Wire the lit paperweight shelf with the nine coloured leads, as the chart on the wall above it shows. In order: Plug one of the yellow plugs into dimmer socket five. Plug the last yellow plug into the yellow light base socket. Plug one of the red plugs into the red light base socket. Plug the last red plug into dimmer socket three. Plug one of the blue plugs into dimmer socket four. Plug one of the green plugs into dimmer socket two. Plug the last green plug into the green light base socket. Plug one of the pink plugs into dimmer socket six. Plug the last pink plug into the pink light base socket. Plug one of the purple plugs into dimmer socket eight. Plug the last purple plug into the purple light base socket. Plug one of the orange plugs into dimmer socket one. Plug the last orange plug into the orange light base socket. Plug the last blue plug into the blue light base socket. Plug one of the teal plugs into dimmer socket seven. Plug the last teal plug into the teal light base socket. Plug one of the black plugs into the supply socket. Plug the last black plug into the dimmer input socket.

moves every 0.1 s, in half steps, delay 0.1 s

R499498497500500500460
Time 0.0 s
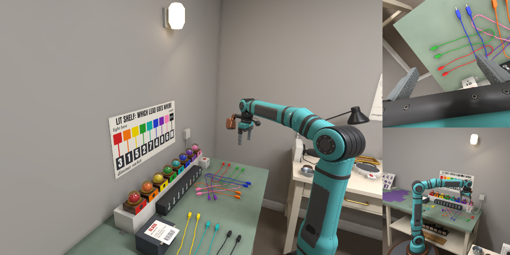C517 R587611543500600500433500425110

R491502487500500500460
R480510471500500500460
R461520445502504501460
R442532419505510503460
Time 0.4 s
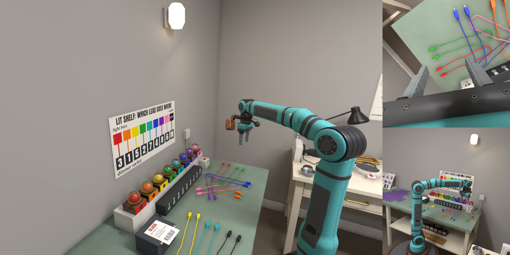C517 R584613539500600500433500426049

R426542397507518507500
R415548383511526509500
R409552377511532512500
R408554376513536513500
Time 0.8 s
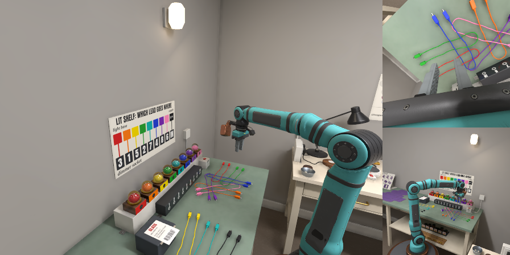C517 R571620522497600505424501435030

R408554376515540514500
R408554376518542513500
R411552378520542513500
R414550382520542513500
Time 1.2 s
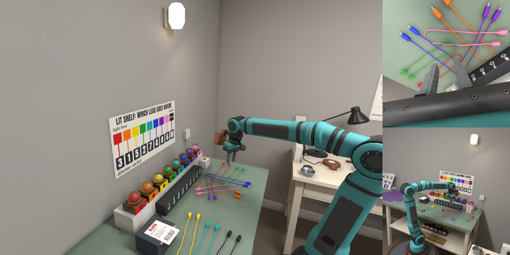C517 R555630502493598517411501455030

R418548387520542510500
R419546392518540509500
R422546394519538507500
R424546396519538507500
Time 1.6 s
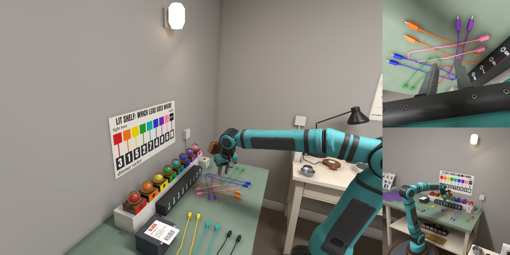C517 R543637486494596528403501474030

R424544396517536506500
R420546393517536503500
R415548390517536503500
R413552386516534501500
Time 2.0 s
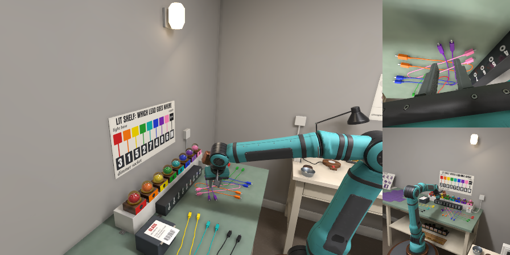C517 R529646466499592540400500498030

R414552385516530501500
R422552392513526499500
R432548405510520499500
R449544428506514499500
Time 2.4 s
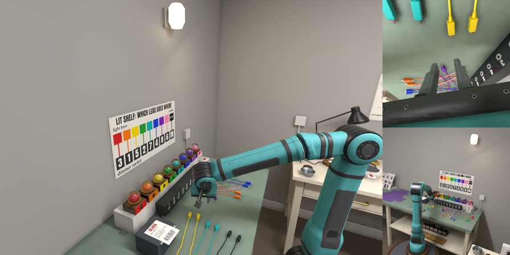C517 R517653450506588547401500512030

R466538453
R481530474
R493518489
hold
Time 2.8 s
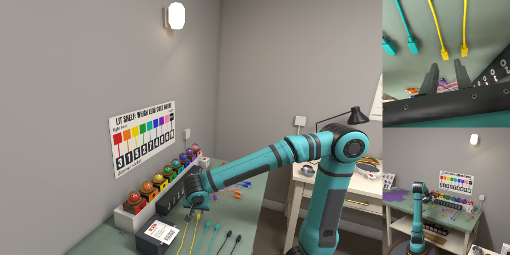C517 R511660442508587549401500517030

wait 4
R502496501
hold
hold
R503496499
hold
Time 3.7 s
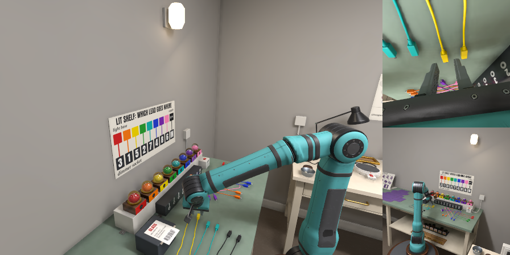C517 R511660442508587548401500517030

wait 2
R507514511500504500500
R511530521502508501500
R509540522502508501500
R508536514
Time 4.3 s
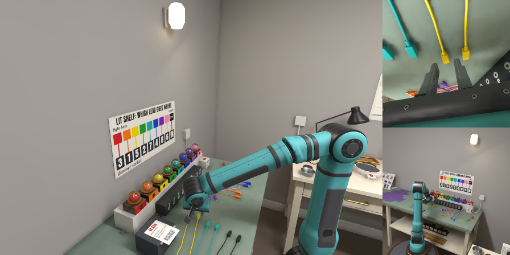C517 R512664445510587548402500520030

R506524506
R504512500
hold
hold
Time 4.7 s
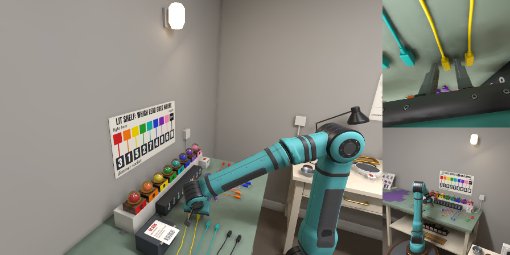C517 R512668445510587548402500520030

hold
R502498501500500500470
hold
hold
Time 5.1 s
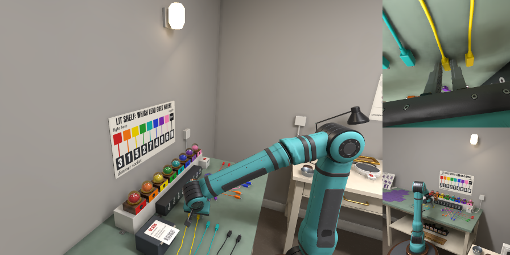C517 R512668445510587548402500520012

hold
hold
hold
R502478504
R501460513500498500500
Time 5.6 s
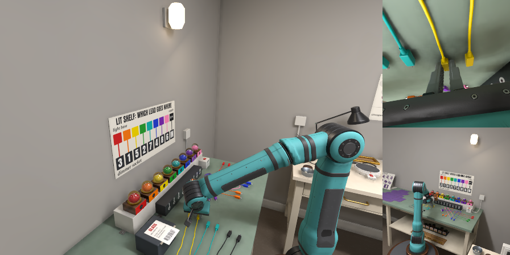C517 R512667445510587548402500520012

R502442539500478500500
R499438566500456500500
R501450585500432500500
R500464590500418500500
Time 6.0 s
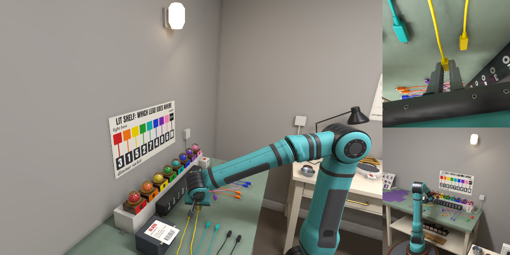C517 R512659452504587549400501506012

R500480590501412503500
R501488585501410503500
R499494580502414504500
R500496575503418502500
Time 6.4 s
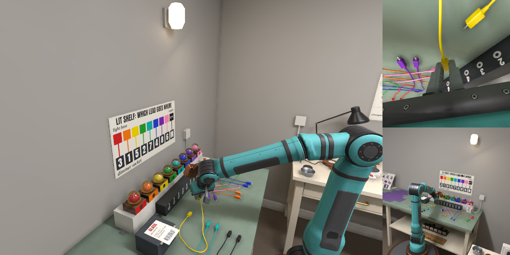C517 R511656467480588544409501458012

R499498573502424504500
R496502573501430503500
R495506572501436503500
R488514572502446501500
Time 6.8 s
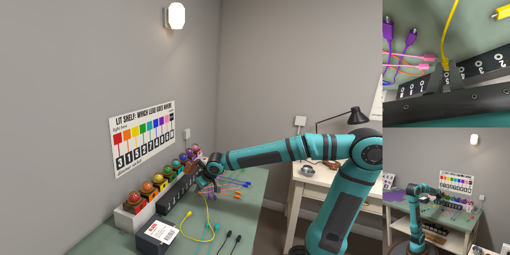C517 R510657480461587529439500421012

R484520568502456501500
R480524554502470501500
R481526533
R488518516
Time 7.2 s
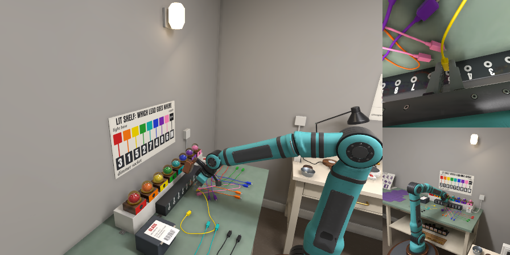C517 R507661490456587521456500410012

hold
hold
hold
hold
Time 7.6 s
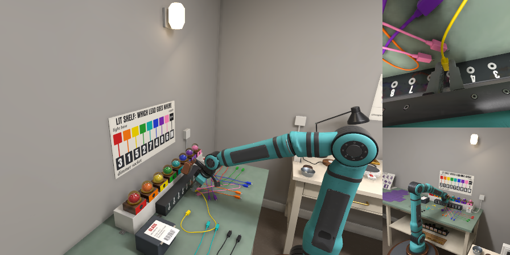C517 R506662491456587521457500410012

hold
R499498497
hold
hold
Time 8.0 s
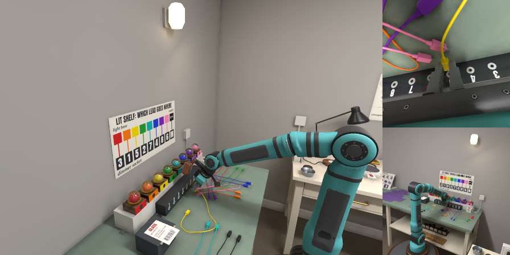C517 R506662491456587521457500410012

hold
hold
hold
R490496505
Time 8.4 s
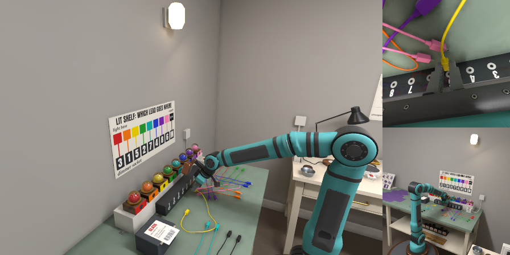C517 R506662490456587521457500410012

R478498512499502497500
R474498515
R478500512
R483498508
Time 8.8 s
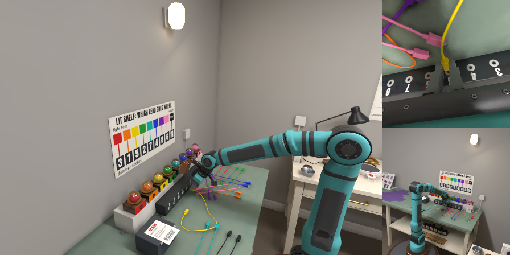C517 R503662492457588521456500410012

R484496507
R484498507
R483496508501500503500
R486496508
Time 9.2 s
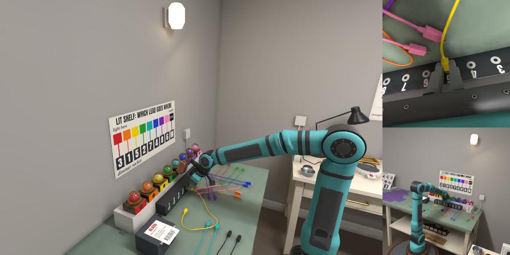C517 R500662493458588521456500410012

hold
hold
R496496502
hold
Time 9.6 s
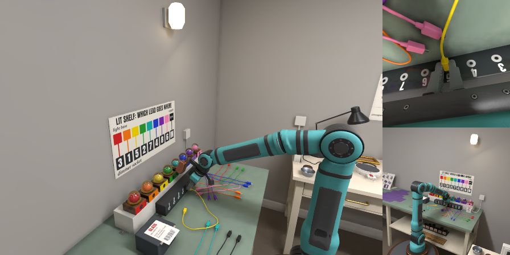C517 R499662494457588521456500410012

hold
hold
hold
R500496500502500501510
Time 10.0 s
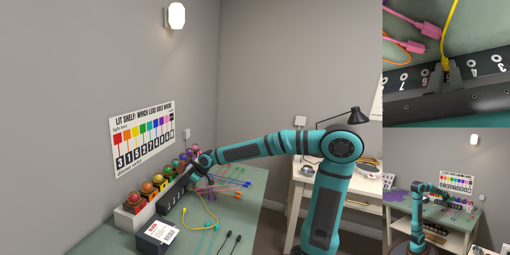C517 R499662494457588521456500410012

R503496499502500501511
hold
R508494495501500503500
R515478488
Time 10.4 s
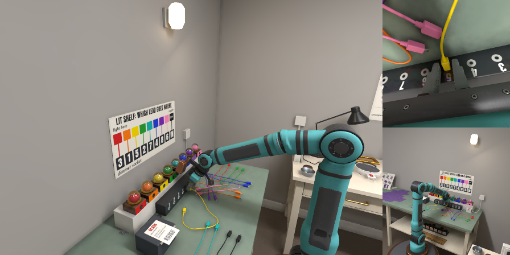C517 R499662494457588521457500410023

R521462478500504500500
R519456458500520500500
R511460441498540499500
R501468430498556499507
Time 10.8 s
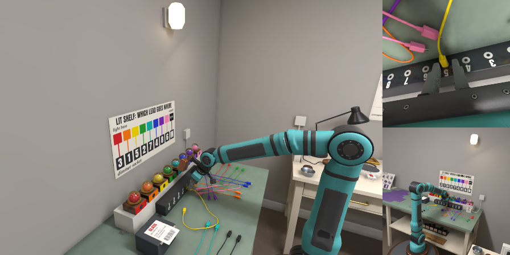C517 R502657490458588524451500413023

R494478430499566497500
R490486433499572497500
R488492433498578499500
R484496428498586499500
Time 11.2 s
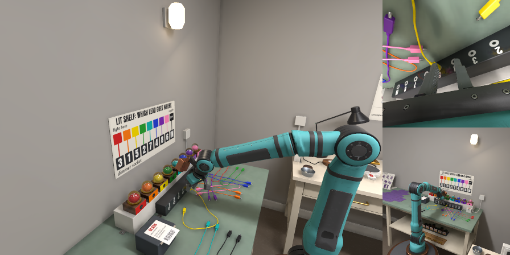C517 R501654478471588536423500436030

R481498424497590501500
R478500418496594500500
R478504415496586500500
R478508415497572498500
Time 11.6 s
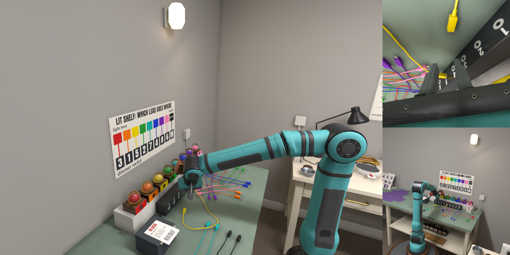C517 R497654464494589545401499489030

R481514424498550499500
R487520445498528499500
R494520468
R498514485
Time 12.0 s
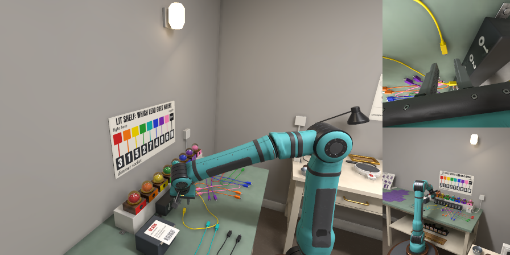C517 R494657454504589545401500511030

hold
hold
hold
hold
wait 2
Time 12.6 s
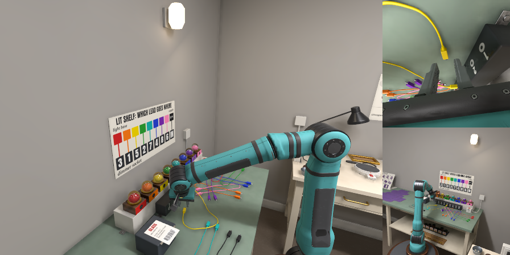C517 R494658453505590544401500511030

R503496502
hold
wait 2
R504512505500504500500
R505526510500506500500
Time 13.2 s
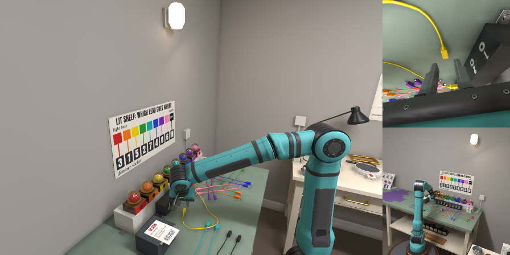C517 R494658453505590544401500511030

R506542513500506500500
R505546510500506500500
R506540506
R505530503
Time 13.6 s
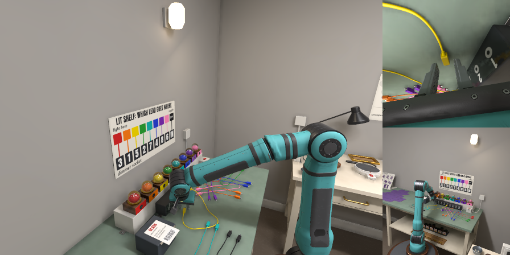C517 R495666455507590544401500515030

R503516502499500502500
hold
hold
R503498499500500500470
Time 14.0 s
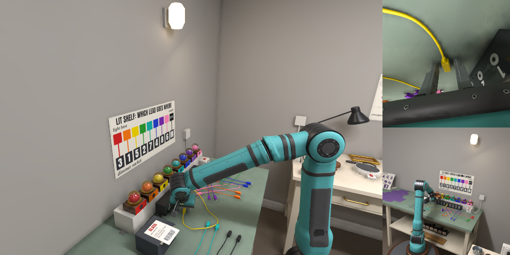C517 R495668455506590543401500515030

hold
hold
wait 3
R498476503
R494452506500496500500
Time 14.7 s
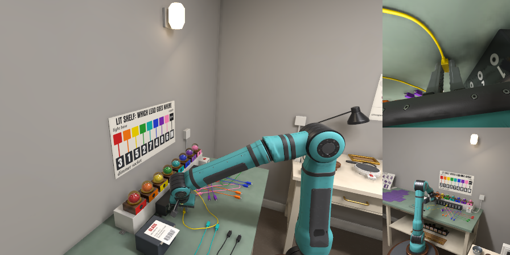C517 R495668455507590543401500515012

R488430511500470500500
R484422514500442500500
R482424517500418500500
R479432518499406502500
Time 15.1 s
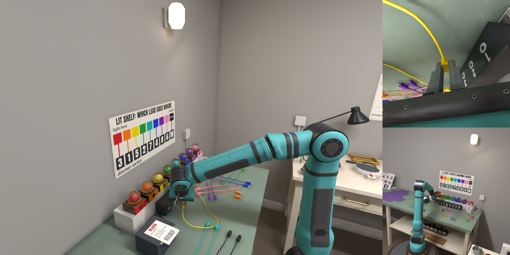C517 R493658457499590544400501495012

R477440521499402502500
R475444522501400503500
R471448524501402503500
R467454526501406503500
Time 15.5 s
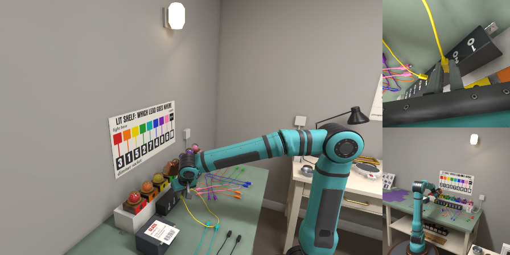C517 R488648460476590536418501443012

R458464530501418503500
R451478533501434503500
R452492531499458502500
R459502524500478500500
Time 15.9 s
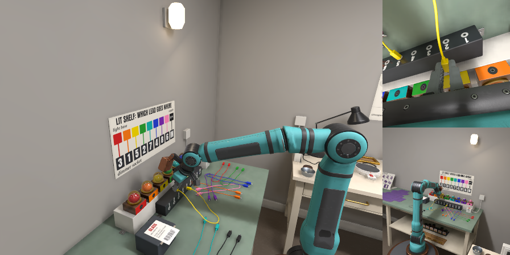C517 R482643464463590523448501414012

R474504515
hold
hold
hold
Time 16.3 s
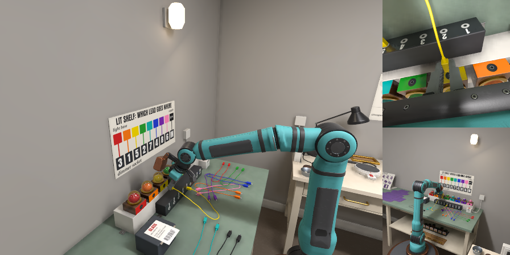C517 R477644467462590519457501410012

hold
R493498503
R487498506
R483498508
R486498508
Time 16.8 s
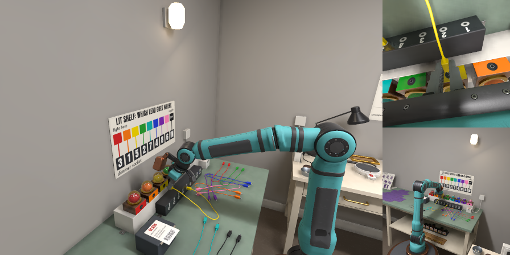C517 R476644468461590519457501410012

R486498508
R486496508
R483496508
R483496508
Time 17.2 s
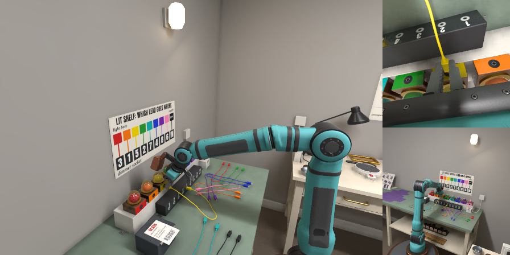C517 R473644469462590519457501410012

R486496508
hold
hold
hold
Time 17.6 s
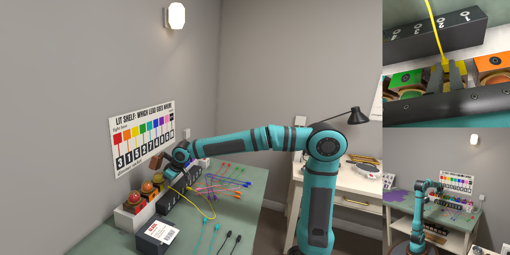C517 R471644470463591519457501410012

R499496502501500503510
R503496499502500504511
hold
R509494496501500503500
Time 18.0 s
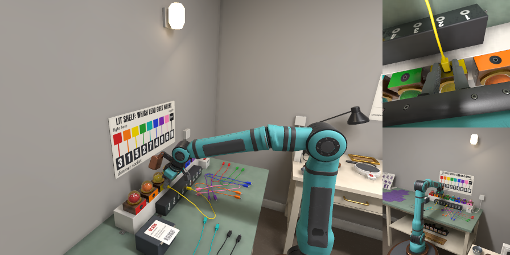C517 R471644470462590519457501410023

R519480496
R533464500
R562458522500508500500
R589462551500518500507
